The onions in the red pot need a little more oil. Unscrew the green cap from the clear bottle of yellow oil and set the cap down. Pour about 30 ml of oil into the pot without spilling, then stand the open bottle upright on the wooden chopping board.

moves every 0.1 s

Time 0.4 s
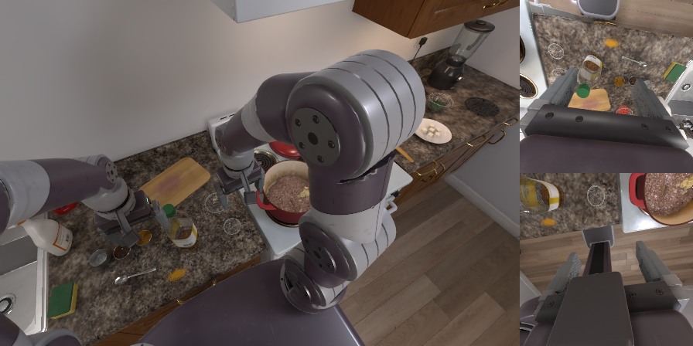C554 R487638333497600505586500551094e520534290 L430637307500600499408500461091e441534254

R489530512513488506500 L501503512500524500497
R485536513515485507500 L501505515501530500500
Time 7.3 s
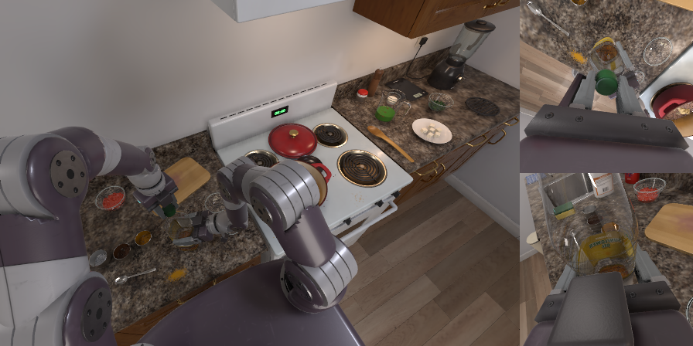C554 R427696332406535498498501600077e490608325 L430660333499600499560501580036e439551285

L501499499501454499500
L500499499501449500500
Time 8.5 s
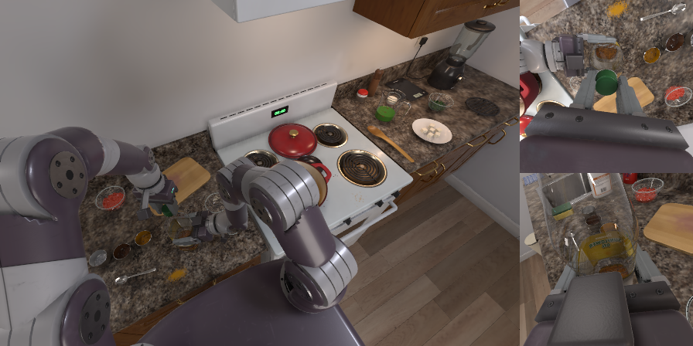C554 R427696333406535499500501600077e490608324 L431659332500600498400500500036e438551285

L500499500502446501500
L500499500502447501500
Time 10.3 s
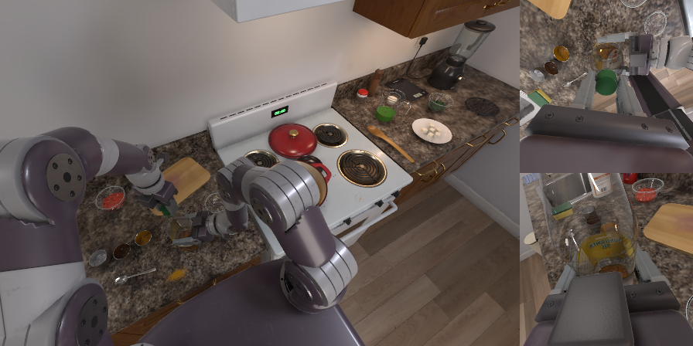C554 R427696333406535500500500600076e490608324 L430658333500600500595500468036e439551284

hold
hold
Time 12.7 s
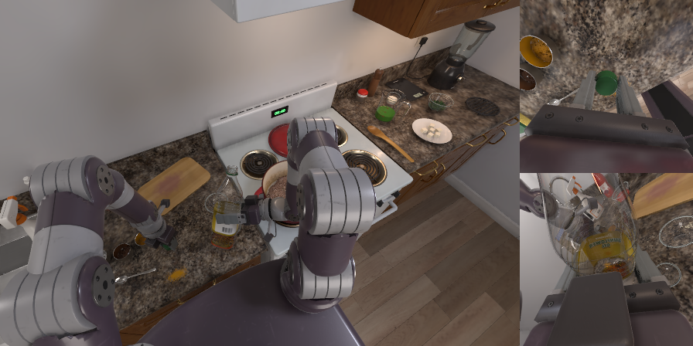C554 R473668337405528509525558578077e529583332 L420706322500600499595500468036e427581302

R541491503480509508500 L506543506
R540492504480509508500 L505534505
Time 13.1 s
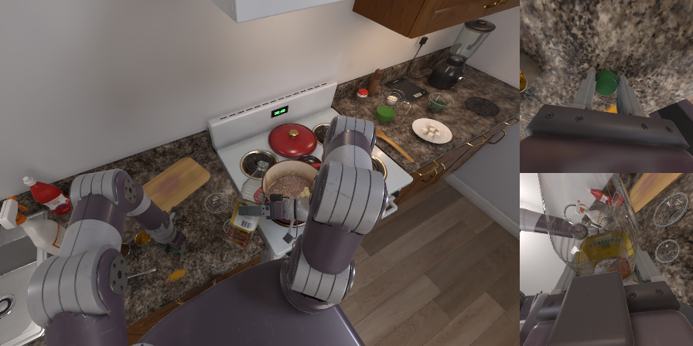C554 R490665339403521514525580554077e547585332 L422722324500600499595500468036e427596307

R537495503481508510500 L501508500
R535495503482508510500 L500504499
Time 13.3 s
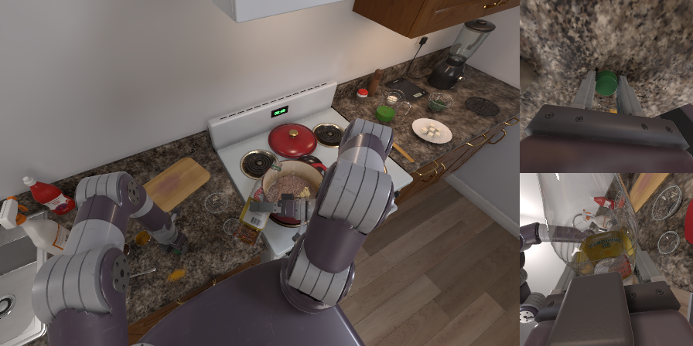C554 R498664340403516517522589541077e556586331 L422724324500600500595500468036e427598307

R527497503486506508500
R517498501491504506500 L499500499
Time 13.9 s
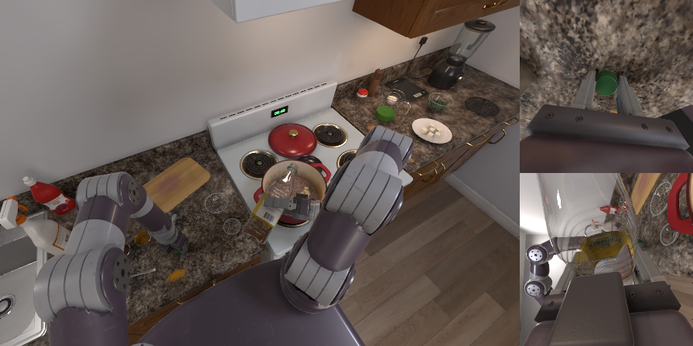C554 R506664341403511521516595527077e563589328 L422725324500600500595500468036e427598308

R500498498499500500500
hold
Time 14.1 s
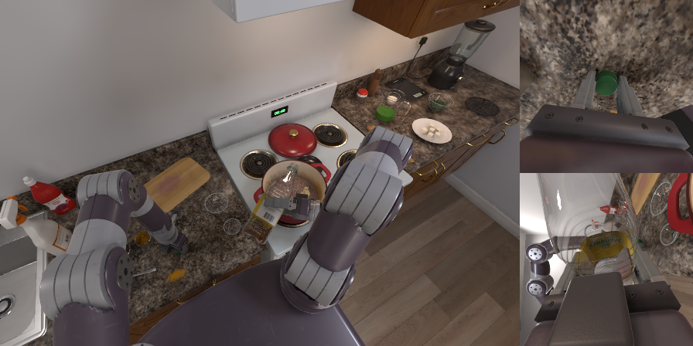C554 R506664341403511521516595526077e563589328 L422725324500600500595500468036e427598309

hold
hold
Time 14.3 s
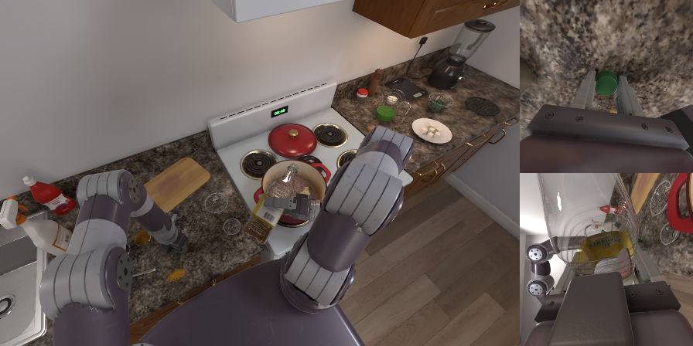C554 R506664341403511521516595526077e563589328 L422725324500600500595500468036e427598309

R499499499
L499500499
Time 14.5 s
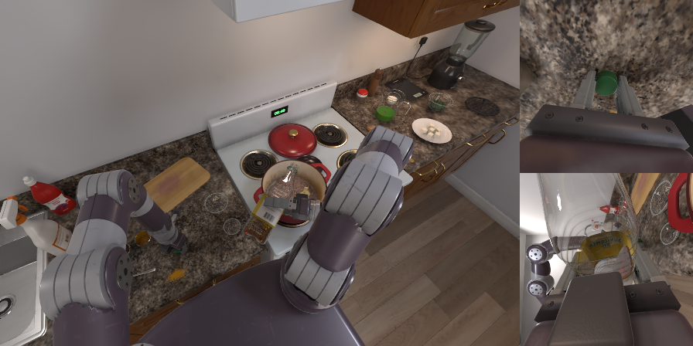C554 R506664341403511521516595526077e563589328 L422725324500600500595500468036e427598309

L500502499
L500504499
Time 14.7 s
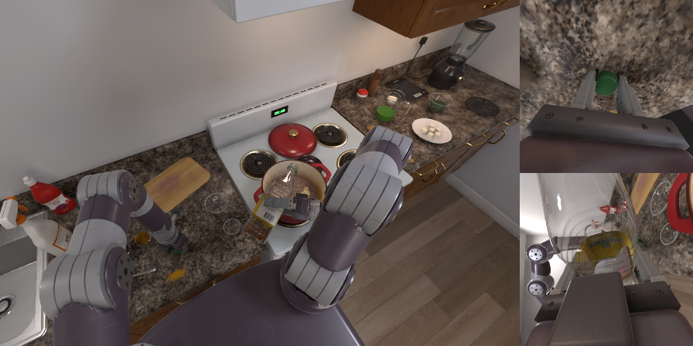C554 R506664341403511521516595526077e563589328 L422725324500600500595500468036e427598309

L500499499
hold
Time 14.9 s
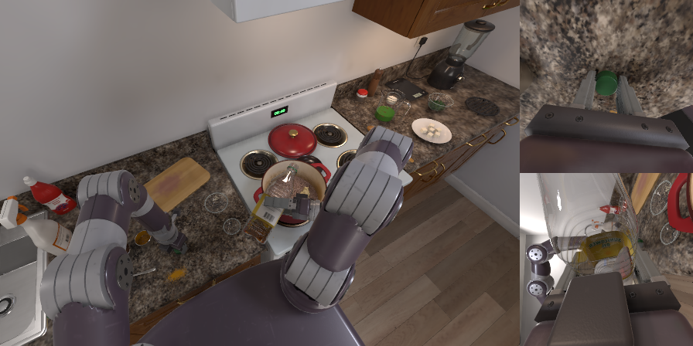C554 R506664341403511521516595526077e563589329 L422725325500600500595500468036e427598309

L499499499
hold
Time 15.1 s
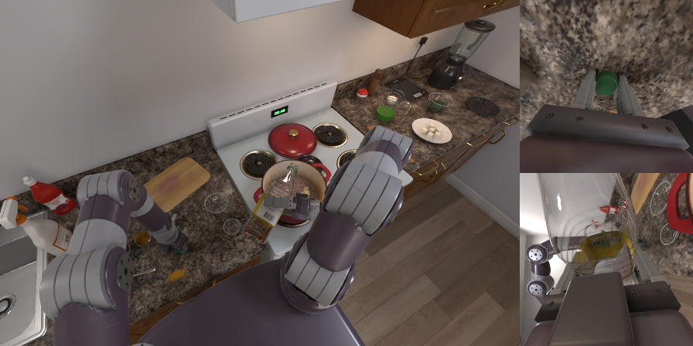C554 R506664341403511521516595526077e563589328 L422725324500600500595500468036e427598309

hold
L500499498
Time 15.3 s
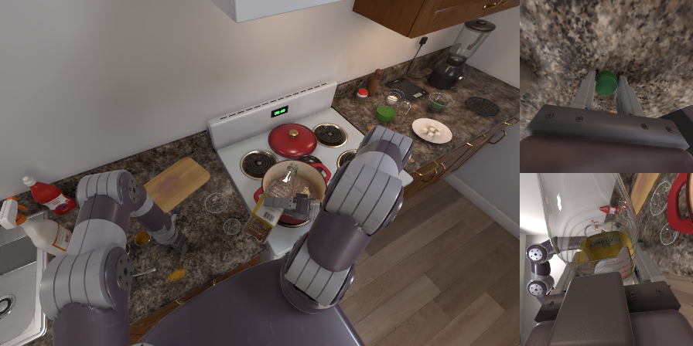C554 R506664341403511521516595526077e563589328 L422725324500600500595500468036e427598309

R500498498499500501500 L500499499500500500520
R499498499496500503500
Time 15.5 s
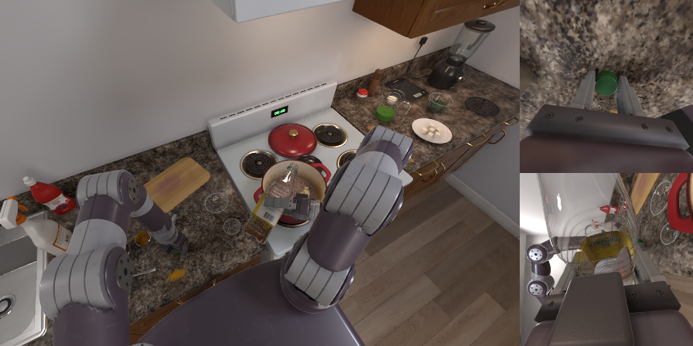C554 R506664341403511521516595525077e563589328 L422725324500600500595500468051e427598309

R499498499493500505500
R499499498491500505500
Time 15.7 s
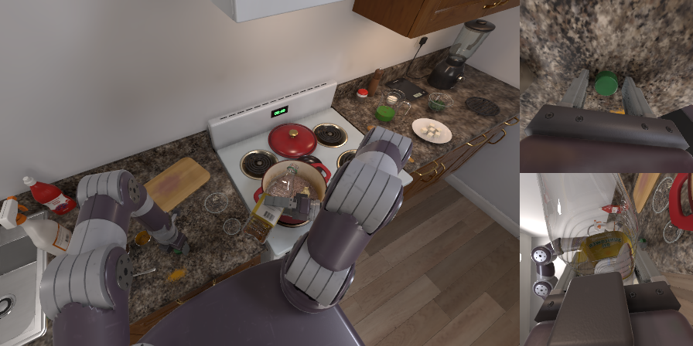C554 R506664341402508520513597521077e564590329 L422725324500600500595500468056e427598309

R500498498491500505500 L500498498
R500498498492500505500 L500493498
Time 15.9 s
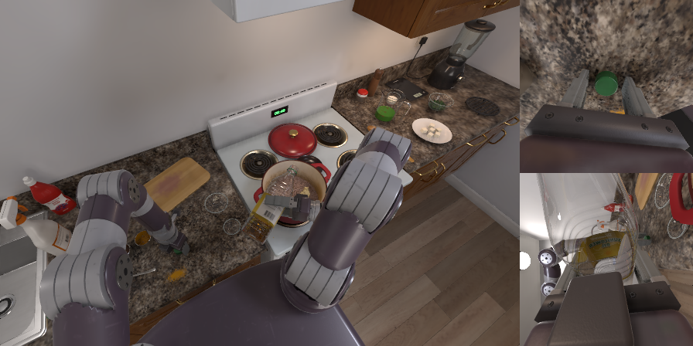C554 R506664341402506520509599514077e564591329 L422725324500600500595500468056e427598309

R500498498492500505500 L500486498500500500504
R500498499492501505500 L499476498
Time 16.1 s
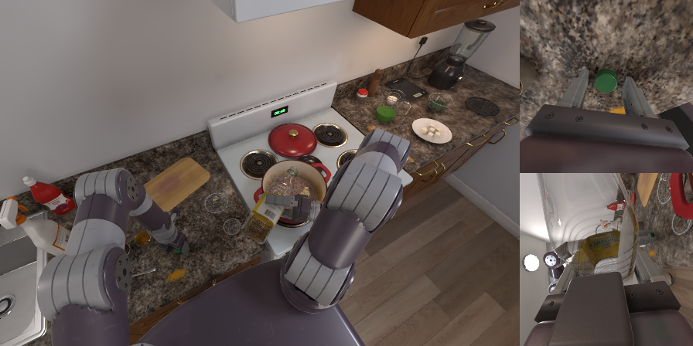C554 R506663341402504519506599508077e565592330 L422722324500600500595500468060e427596308

R499498499492501505500 L498469495500500500503
R499498498493500505500 L494464490
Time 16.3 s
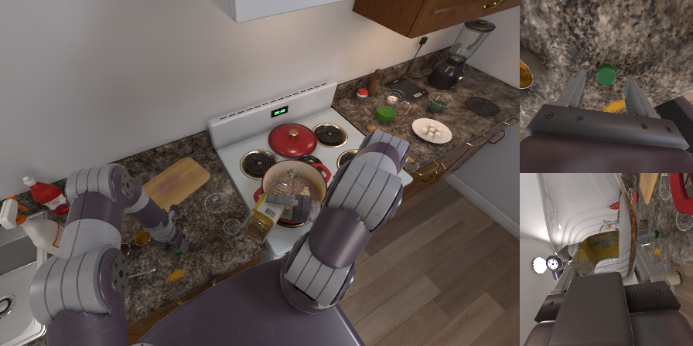C554 R506663341402502520502600502077e565594330 L422716324500600500595500468063e427590307

R499498498494500504500 L491461483500500500503
R500497498495500504500 L487460476
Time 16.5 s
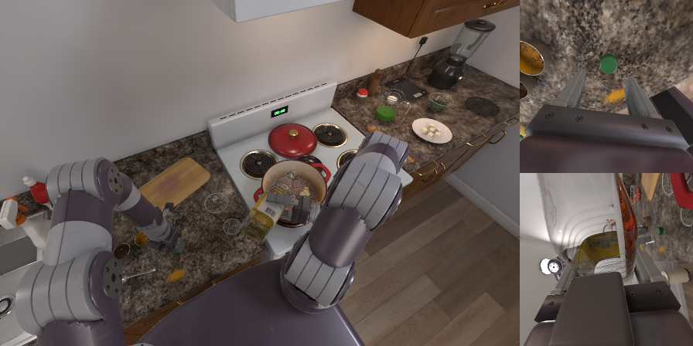C554 R506663341402499520499600498077e565595331 L420708321499600500595501468066e426582303

R499498498495500503500 L484460471499500500503
R499498498495500503500 L483461470
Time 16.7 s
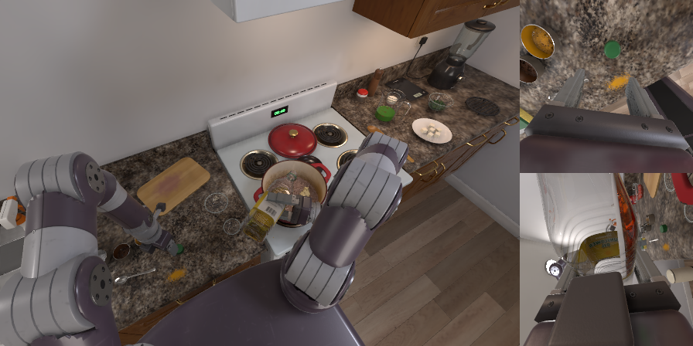C554 R506663341402498520496600494077e565596331 L417699316499600500595501468069e424574298

R499498499496500502500 L485464473
L489472479
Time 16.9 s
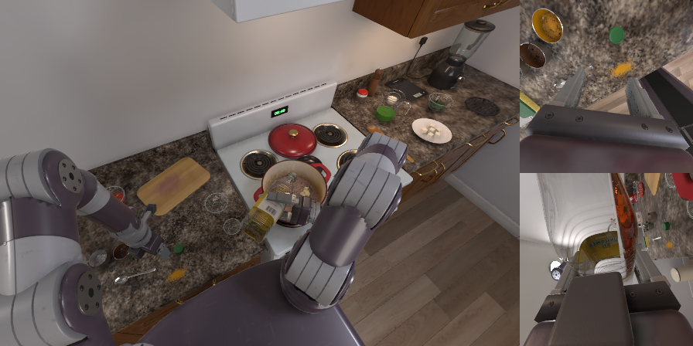C554 R506663341402497520495599491077e566596332 L414692310499600500595501468069e422566293

R500499499499500501500 L492482486
L496492493
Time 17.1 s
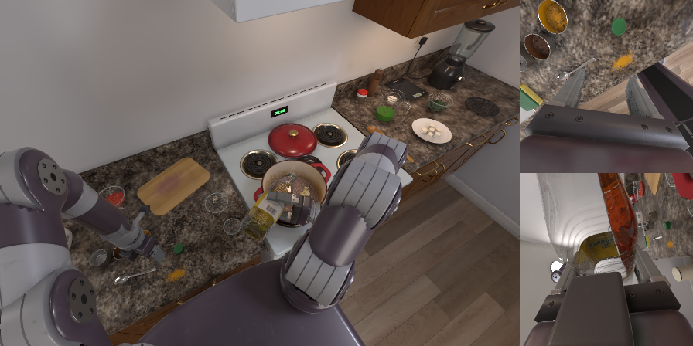C554 R506663341402496520494599490077e565596332 L413688308499600500595501468069e421562290

hold
hold
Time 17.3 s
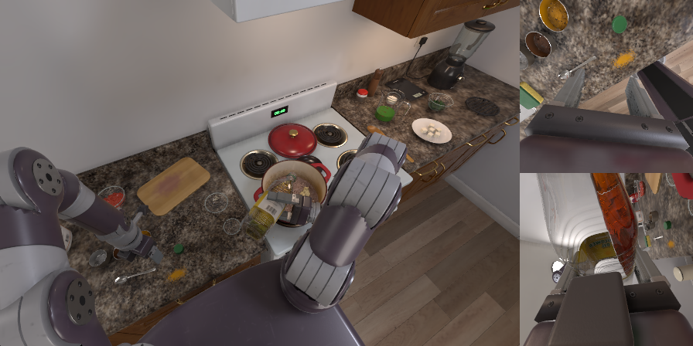C554 R506663341402496520494599489077e565597332 L412687307499600500595500468069e421562289

hold
hold
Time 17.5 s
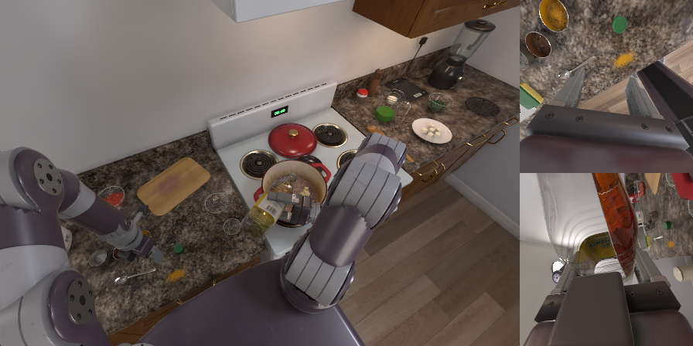C554 R506663341402496520494599489077e566597332 L412687307499600499595500468069e421562289

hold
R499499497 L499499497
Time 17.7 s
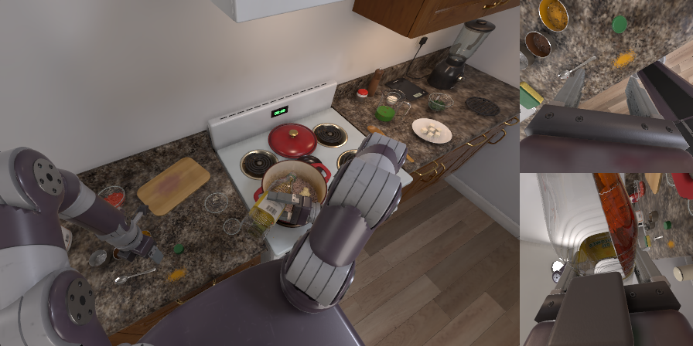C554 R506663341402496520494599489077e566597332 L412687307499600499595500468069e421562289

R499499497
hold
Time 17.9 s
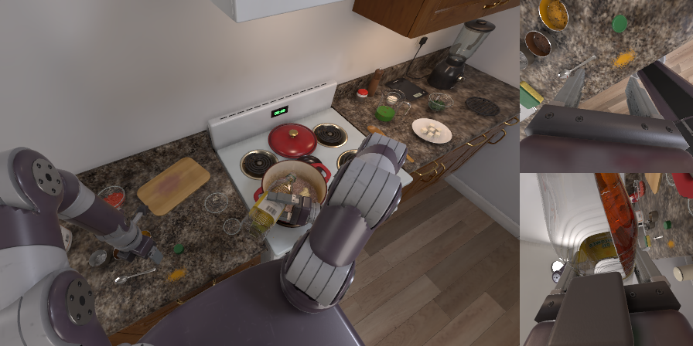C554 R506663341402496520494599489077e566597332 L412687307499600499595500468069e421562289

hold
hold
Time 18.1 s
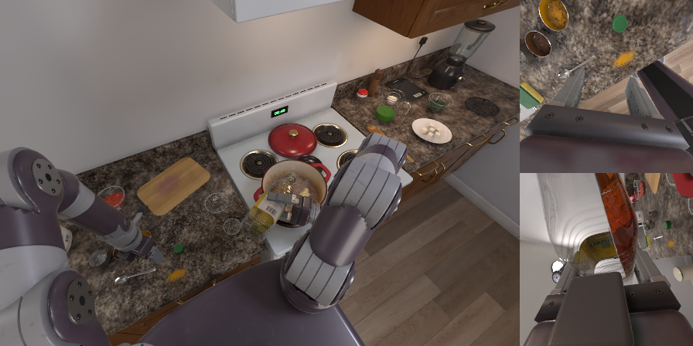C554 R506663341402496520494599489077e566597332 L412687307499600499595500468069e421562289

hold
hold
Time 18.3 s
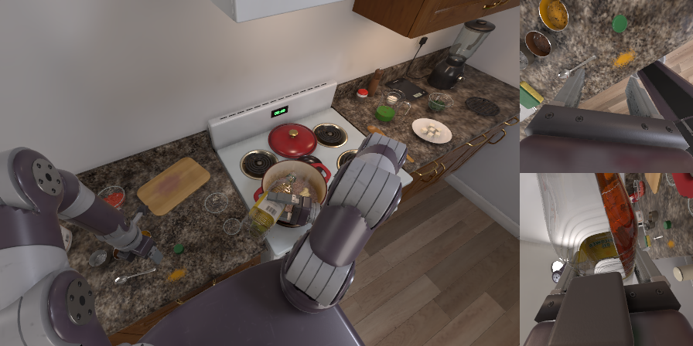C554 R506663341402496520494599489077e566597332 L412687307499600499595500468069e421562289

hold
hold
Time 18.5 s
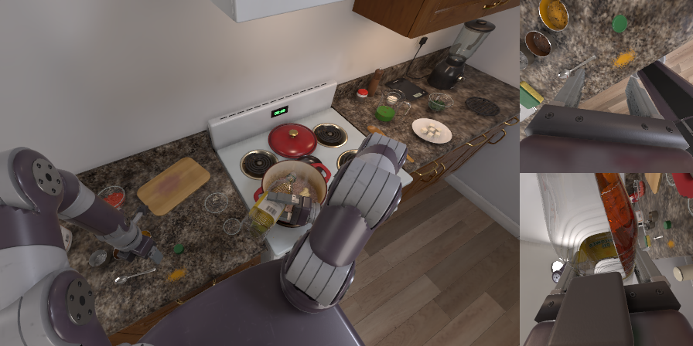C554 R506663341402496520494599489077e566597332 L412687307499600499595500468069e421562289

hold
hold
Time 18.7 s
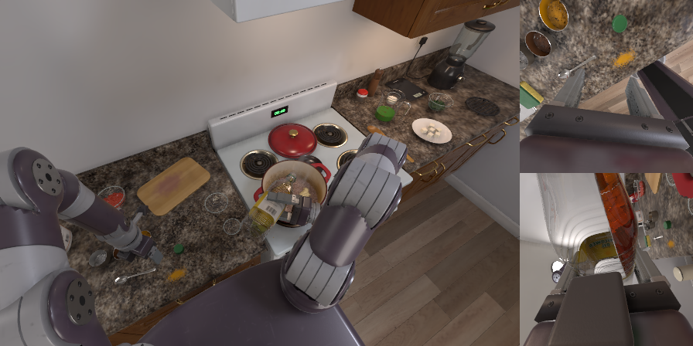C554 R506663341402496520494599489077e566597332 L412687307499600499595500468069e421562289

hold
hold
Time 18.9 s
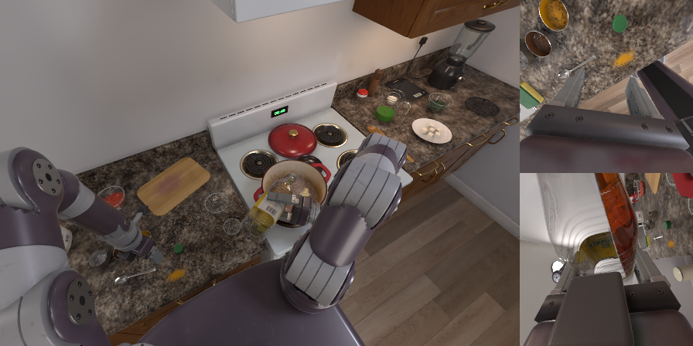C554 R506663341402496520494599489077e566597332 L412687307499600499595500468069e421562289

hold
hold
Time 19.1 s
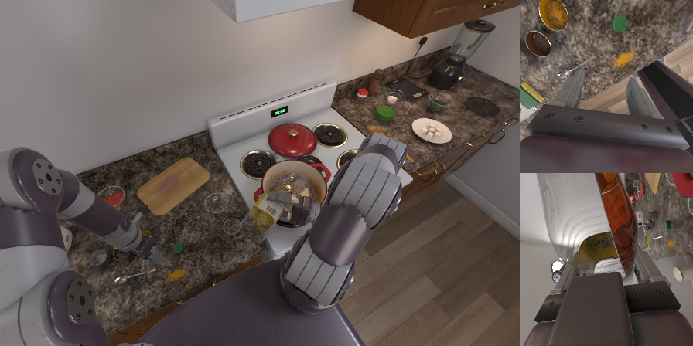C554 R506663341402496520494599489077e566597332 L412687307499600499595500468069e421562289

hold
hold
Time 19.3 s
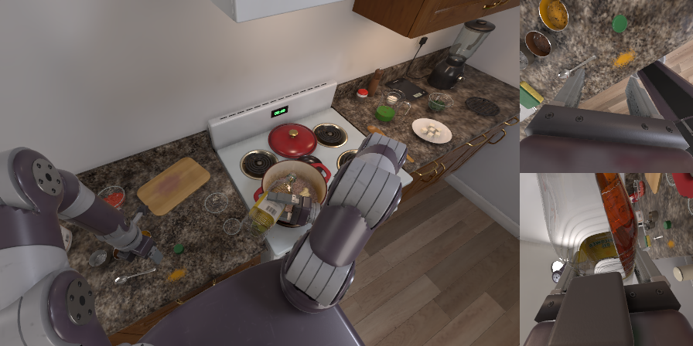C554 R506663341402496520494599489077e566597332 L412687307499600499595500468069e421562289

hold
hold
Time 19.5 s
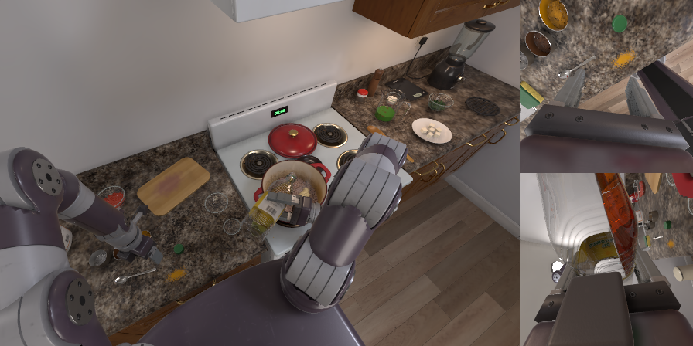C554 R506663341402496520494599489077e566597332 L412687307499600499595500468069e421562289

hold
hold
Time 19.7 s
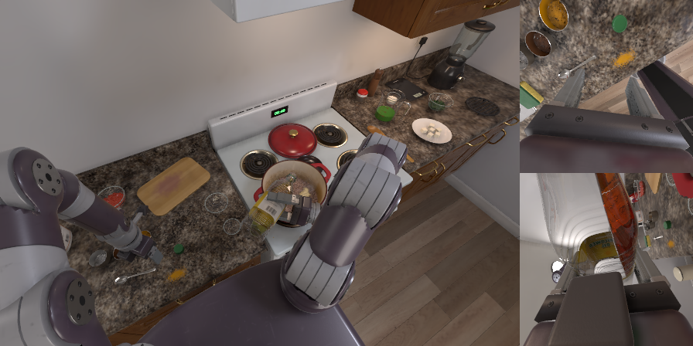C554 R506663341402496520494599489077e566597332 L412687307499600499595500468069e421562289

hold
hold
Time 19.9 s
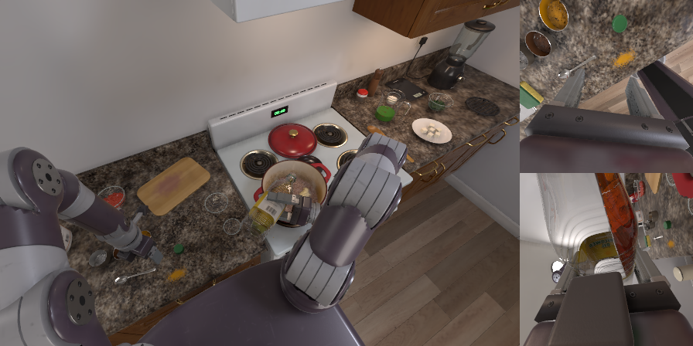C554 R506663341402496520494599489077e566597332 L412687307499600499595500468069e421562289

hold
hold
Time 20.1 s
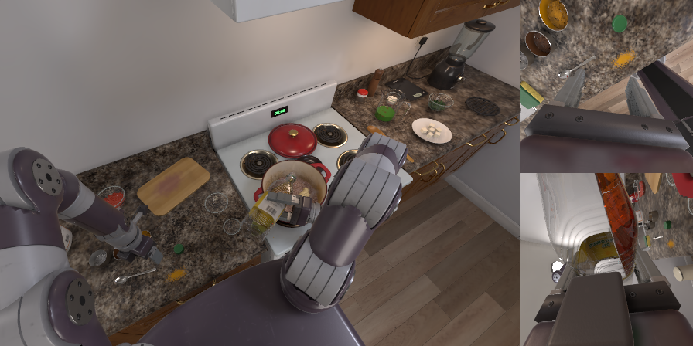C554 R506663341402496520494599489077e566597332 L412687307499600499595500468069e421562289

hold
hold
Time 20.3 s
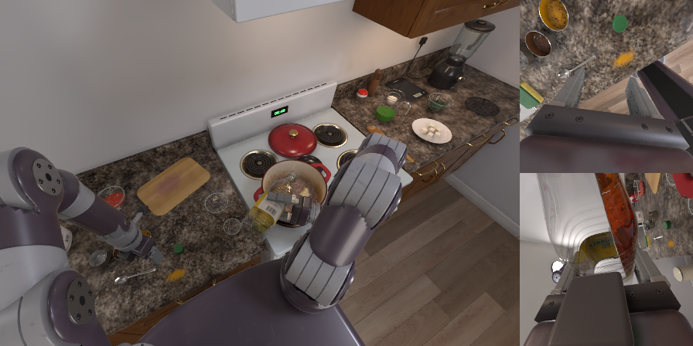C554 R506663341402496520494599489077e566597332 L412687307499600499595500468069e421562289

hold
hold
